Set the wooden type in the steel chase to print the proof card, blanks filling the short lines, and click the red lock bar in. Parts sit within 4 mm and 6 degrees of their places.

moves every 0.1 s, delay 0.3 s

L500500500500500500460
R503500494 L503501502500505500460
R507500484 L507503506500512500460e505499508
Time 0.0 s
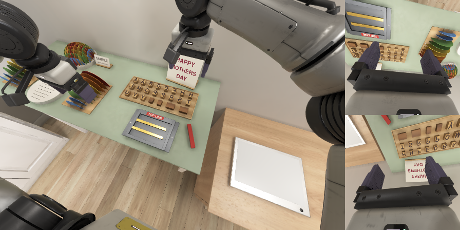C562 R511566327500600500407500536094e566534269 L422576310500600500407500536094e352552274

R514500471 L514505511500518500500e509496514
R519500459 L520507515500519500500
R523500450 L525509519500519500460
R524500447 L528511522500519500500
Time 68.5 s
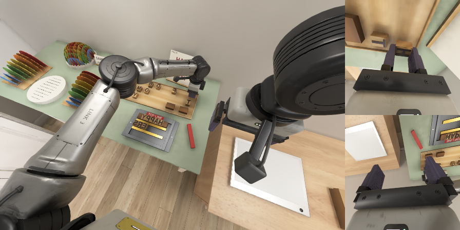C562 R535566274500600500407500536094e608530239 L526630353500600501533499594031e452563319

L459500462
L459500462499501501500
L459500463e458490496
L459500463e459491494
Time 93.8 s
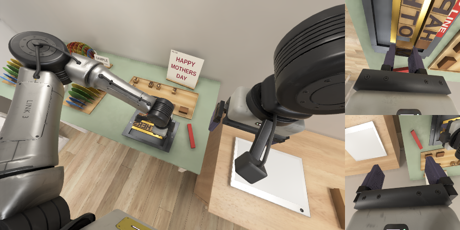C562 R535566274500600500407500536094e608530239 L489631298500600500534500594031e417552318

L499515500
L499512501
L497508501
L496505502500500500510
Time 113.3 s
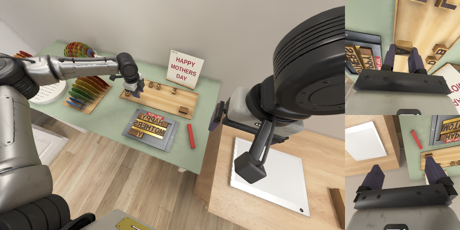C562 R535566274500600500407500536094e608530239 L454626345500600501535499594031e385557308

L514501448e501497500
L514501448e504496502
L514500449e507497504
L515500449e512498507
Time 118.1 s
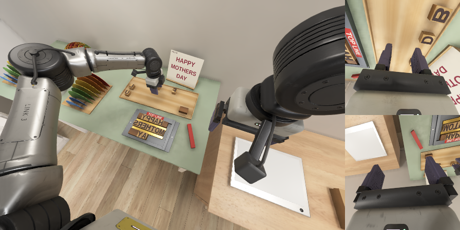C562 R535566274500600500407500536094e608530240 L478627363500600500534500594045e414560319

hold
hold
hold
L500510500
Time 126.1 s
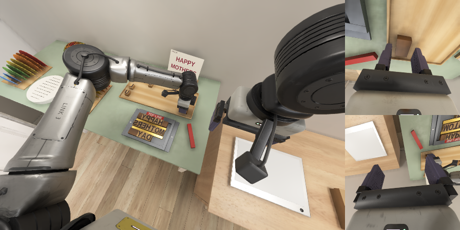C562 R535566274500600500407500536094e608530239 L514636332500600500533500594045e438562321

hold
hold
hold
hold
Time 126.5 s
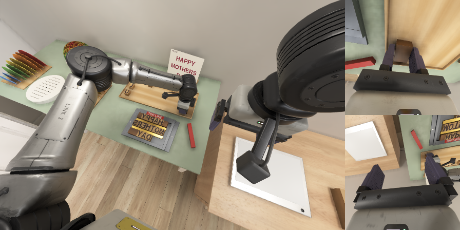C562 R535565274500600500407500536094e608530239 L514637332500600500533500594032e438562321

L500501500500500500493
L500500500500500500504
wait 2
L500490500
L499480498
L492473490
L482474479
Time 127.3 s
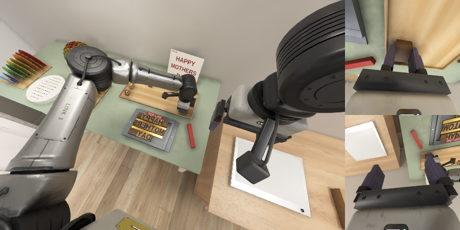C562 R535565274500600500407500536094e608530239 L514636332500600500533500594031e438561321

L473482468e471481497
L468492460e469487497
L465498456499501500500e469491496
L465500456e471493495
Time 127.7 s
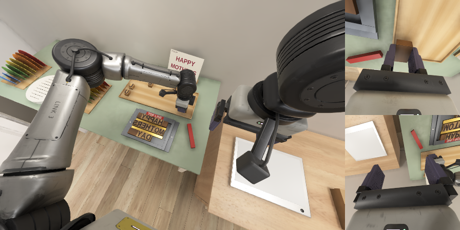C562 R535565274500600500407500536094e608530239 L508626324500600501533499594031e430554320

L464501456
L464501456499501501500
L466503458
L469505461
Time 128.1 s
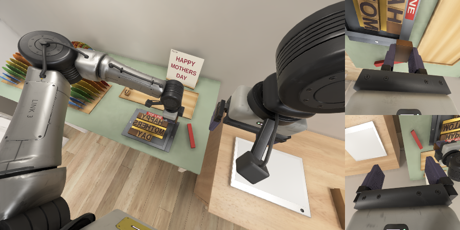C562 R535565274500600500407500536094e608530239 L495625308501600501534499594031e417551318

L477510471
L486513483e495506500
L494510493500501500500
hold
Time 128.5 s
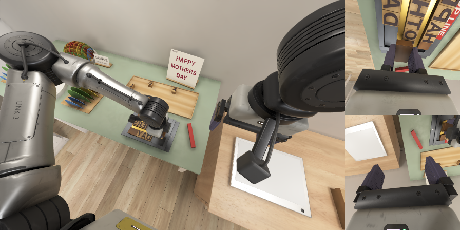C562 R535565274500600500407500536094e608530239 L481627292500600500535500594031e409552317

hold
hold
L500507500
L501514500
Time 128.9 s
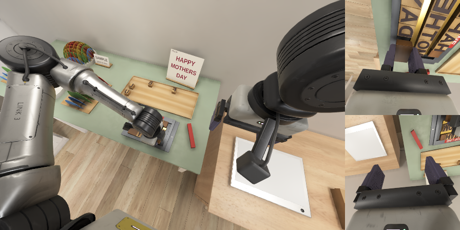C562 R535565274500600500407500536094e608530239 L479630289500600500535500594031e409553317

L500516500
L499513500
L496508501
L495504502500499500510
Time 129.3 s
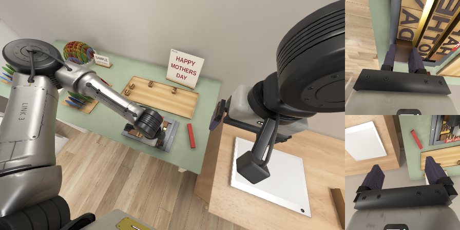C562 R535565274500600500407500536094e608530239 L479635289500600500535500594031e410556318

L497502502500500500505
hold
hold
hold
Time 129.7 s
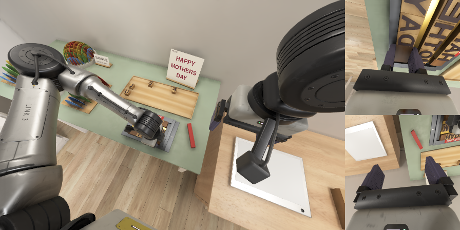C562 R535565274500600500407500536094e608530239 L478637289500600500535500594031e408558318

hold
hold
hold
hold
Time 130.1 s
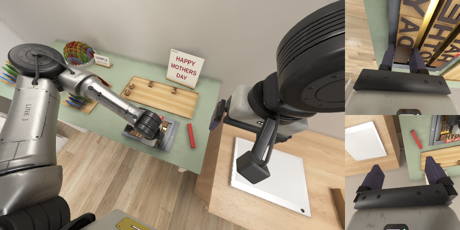C562 R535565274500600500407500536094e608530239 L478637289500600500535500594036e408558318

R498509503500498500460 L500497500
R496520507500496500460 L500495499499498500500
R493533512500493500460 L500492499496493499500
R490542516500491500460 L500490499493487497500
R489549517500489500460 L500487499491484496500
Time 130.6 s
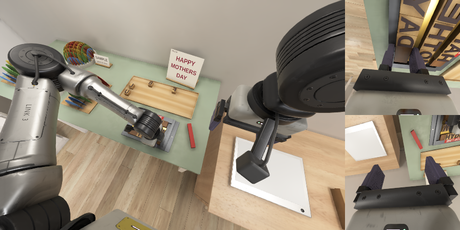C562 R534567275500600500406500534094e607532241 L478636289500600500535500594036e408558318

R489551518500489500461 L501485499491483495500
R489551518500489500500e491527520 L501482500491483496500e481495493
R489550518501489500500 L500481501491483496500e482494491
R489550518501489500500 L500479501491483496500
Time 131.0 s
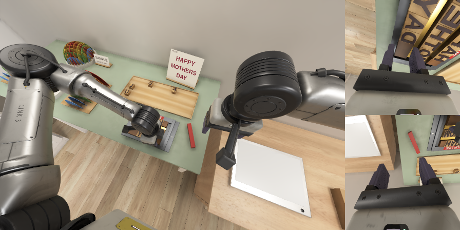C562 R530585281500600500402500521060e605543250 L478632289505599490517509598036e401557315

R489550517500489501500 L499479501491483496500
R489549517500489501500 L499478502491483495500
R490546516501489500500e487526514 L499479503491483495500
R492536513501492500500e487517511 L499479503491483496500
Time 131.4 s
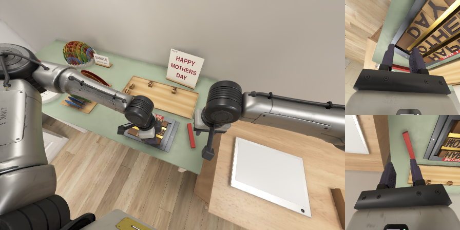C562 R526606289500600500400500506035e600555258 L478623289515597480494521598036e393555311

R495524509501495500500e491512507 L499479504491483496500
R498512505 L499479504491483496500
R499504502500499500500 L498478504491483496500
R500501500 L498479504491483496500
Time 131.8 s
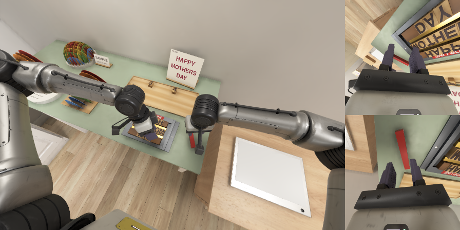C562 R522625295500600500400500492035e595564262 L477613290528592472469536588036e384555307

L499479504491483495500
L499479504491483495500
L499480504491483496500
L499482504491483496500e488499489
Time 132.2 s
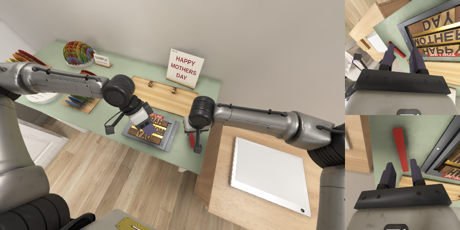C562 R521626296500600500400500491035e595565263 L477605292539587469454547575036e377555302

L500485504491484496500e486498489
L500488503491484496500
L500489503491483496500
L500491502491483495500
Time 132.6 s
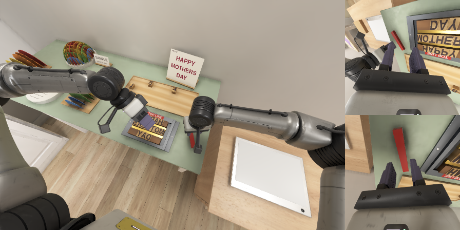C562 R522626295500600500400500491035e595565263 L476597294552580470441559555036e371555297

L500494502491484495500
L501497501494490497500
hold
hold
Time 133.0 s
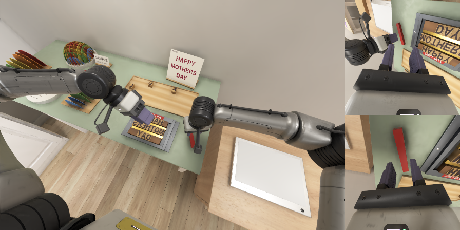C562 R522626295500600500400500491035e595565263 L476593295564573474434569531036e366557293

L500500500
R500502500
R500514500
R500525501
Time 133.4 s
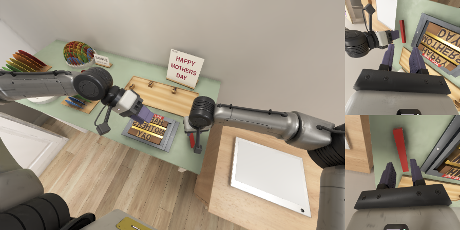C562 R522626296500600500400500491035e595565263 L477593295566571475434571524036e365557292

R499527500
R499523500
R500518500
R501514500500500500475
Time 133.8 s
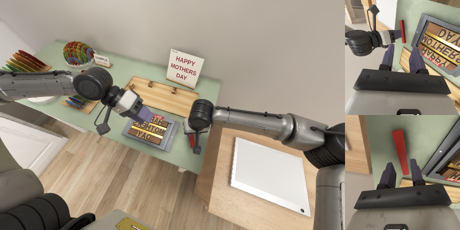C562 R521634296500600500400500491035e594570263 L477592295566571475434571525036e365557292

R500509500
R500506500
R500503500
hold
